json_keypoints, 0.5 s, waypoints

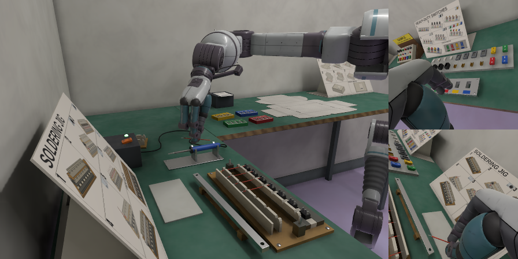R 662 -582 928, 17 3 -99, 98 8 17, 0, tips 21 48 153, 25 68 155, 8 54 89. L 718 -23 1033, 0 0 -100, -100 0 0, 119, tips 22 14 152, 30 -130 154, 6 -130 154. Camera 1232 -228 1174, -80 -50 -32, -52 85 -3
{"right": {"points": [642.0, -586.0, 1045.8, 652.3, -582.9, 925.8, 671.9, -581.3, 929.2], "thumb": [21.2, 48.3, 152.6], "index": [24.6, 67.7, 154.7], "middle": [8.5, 54.3, 88.9]}, "left": {"points": [718.2, -22.8, 1153.5, 648.7, -22.7, 1033.5, 787.7, -22.6, 1033.4], "thumb": [21.5, 13.5, 151.9], "index": [29.9, -129.7, 153.6], "middle": [5.8, -130.2, 154.5]}}

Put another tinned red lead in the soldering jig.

{"right": {"points": [671.9, -471.6, 1039.1, 680.1, -464.7, 919.2, 697.8, -456.2, 922.5], "thumb": [21.5, 49.2, 152.4], "index": [25.3, 65.4, 154.9], "middle": [8.5, 54.3, 88.8]}, "left": {"points": [718.2, -22.6, 1153.3, 648.6, -22.5, 1033.3, 787.6, -22.5, 1033.3]}}
